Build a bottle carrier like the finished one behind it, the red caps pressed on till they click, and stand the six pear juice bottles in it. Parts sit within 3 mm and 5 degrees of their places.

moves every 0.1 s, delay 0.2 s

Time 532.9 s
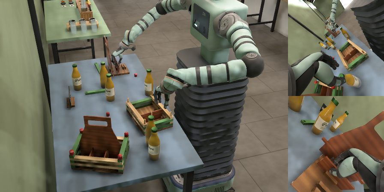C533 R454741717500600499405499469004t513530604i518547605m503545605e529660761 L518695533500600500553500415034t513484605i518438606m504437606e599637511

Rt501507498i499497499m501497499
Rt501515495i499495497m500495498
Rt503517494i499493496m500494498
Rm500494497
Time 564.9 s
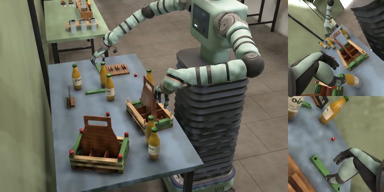C533 R422742721494598519406501465044t513511604i518567606m504567606e506659740 L518695533500600500553500415034t513484605i518438606m504437606e599637511

hold
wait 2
R501499499
hold
hold
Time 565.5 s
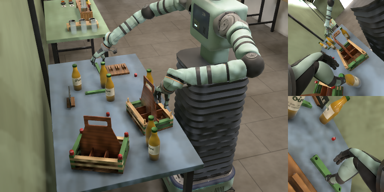C533 R422742721494598519406501465044t513511604i518567606m504567606e506660739 L518695533500600500553500415034t513484605i518438606m504437606e599637511

R502498500
hold
hold
hold
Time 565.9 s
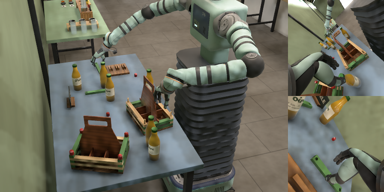C533 R422742721494598519406501465044t513511604i518567606m504567606e506660739 L518695533500600500553500415034t513484605i518438606m504437606e599637511

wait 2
R501507499t500506500i500495500m500494500
R500515499
R500518500i500495500m500494500
R501517500t500504500i500494500m500494500
R501512500500500501500t500504500i500494500m500494500
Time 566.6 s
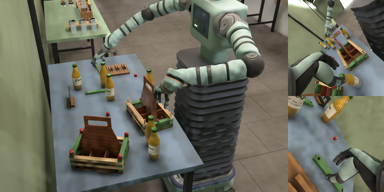C533 R422746721494598519406501465037t513515604i518564606m504563606e506662736 L518695533500600500553500415034t513484605i518438606m504437606e599637511

R501507501i500494500m500494500
R501503501t500504500i500494500m500494500
Rt500504500i500494500m500494500
Rt500504500i500494499m500494499
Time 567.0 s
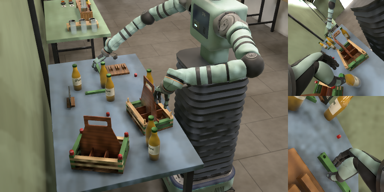C533 R422752721493598519406500465025t513519604i518558606m504556606e506667731 L518695533500600500553500415034t513484605i518438606m504437606e599637511

Rt500504500i500494499m500494499
Rt499500500i500496500m500499499
Rt500507498i500497499m500498499
Rt501514496i500494497m500496498
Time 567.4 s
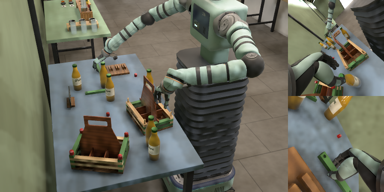C533 R422752721493598519406500465017t513521605i518551605m504551606e505667731 L518695533500600500553500415034t513484605i518438606m504437606e599637511

Rt502519494i499491496m500494497
Rt501517495
Ri499490496m500493497
Rt502516496i500490497
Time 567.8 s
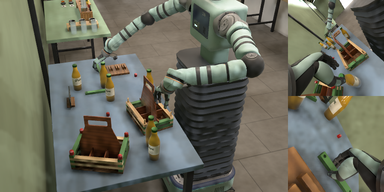C533 R422752721493598519406500465016t513523604i518551605m504551605e505667731 L518695533500600500553500415034t513484605i518438606m504437606e599637511

Rm500494498
Rt502516495
hold
Rt501516495
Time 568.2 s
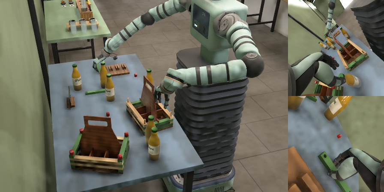C533 R422752721493598519406500465015t513523604i518551605m504551605e505667731 L518695533500600500553500415034t513484605i518438606m504437606e599637511

Ri499489496
hold
hold
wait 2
R502489500
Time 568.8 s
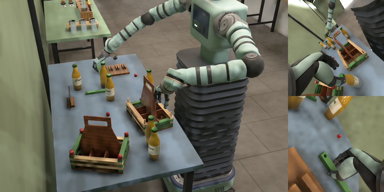C533 R422752721493598519406500465015t514523604i518551605m503551606e505667731 L518695533500600500553500415034t513484605i518438606m504437606e599637511

R502477500
R502464500e500474524
R502455499
R504448497
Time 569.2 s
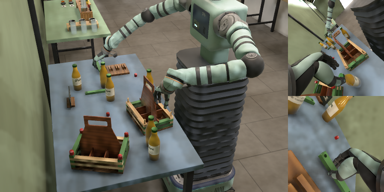C533 R422746721493598519406500465015t514523604i518551605m503551606e506664735 L518695533500600500553500415034t513484605i518438606m504437606e599637511

R505445495500499499500
R506447492500496499500
R509453488499492500500
R516462478499489500500
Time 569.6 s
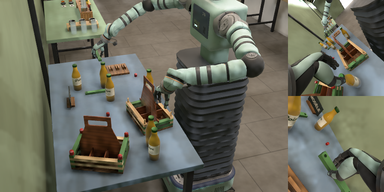C533 R423722718493598519407500463015t514523604i518551605m503551606e508647748 L518695533500600500553500415034t513484605i518438606m504437606e599637511

R522469467500487499500
R527478460500487499500
R530485455499486499500
R531489454499486499500
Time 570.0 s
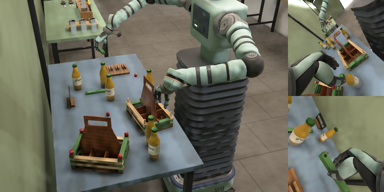C533 R430709708490598518414500449015t514523604i518551605m503551606e510640752 L518695533500600500553500415034t513484605i518438606m504437606e599637511

R531489454500486500500e495497495
R531489454500486500500e493497493
R531489454499487499500
R531489454499487499500
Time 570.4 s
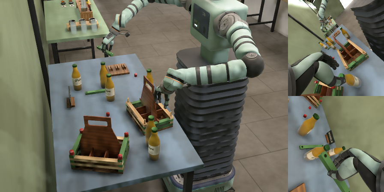C533 R443705688486598516426500433015t514523604i518551605m503551606e510638752 L518695533500600500553500415034t513484605i518438606m504437606e599637511

R531488454500486499500
R530489455500486500500
R530489455500487500500
R531489455500487499500
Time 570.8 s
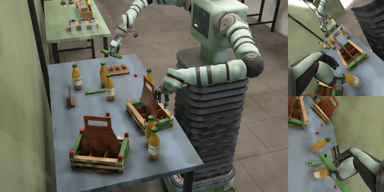C533 R458700665483598512443501418015t514523604i518551605m503551606e504639746 L518695533500600500553500415034t513484605i518438606m504437606e599637511

R530488455499486499500
R530488456499486500500
R530489456500487500500
R530489456500487500500
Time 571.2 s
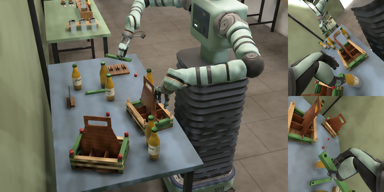C533 R469696647482598509459501409015t514523604i518551605m503551606e499641738 L518695533500600500553500415034t513484605i518438606m504437606e599637511

R530489456499487500500
R530488456499487500500
R530488456500487500500
R530489456500486500500
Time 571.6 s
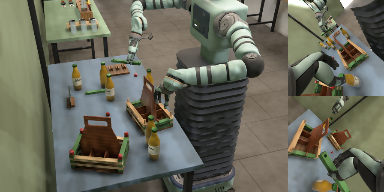C533 R482692627480598505478501403015t514523604i518551605m503551606e493642723 L518695533500600500553500415034t513484605i518438606m504437606e599637511

R530489457499486499500
R530488457499487499500
R530488457499487500500
R530488456499487500500
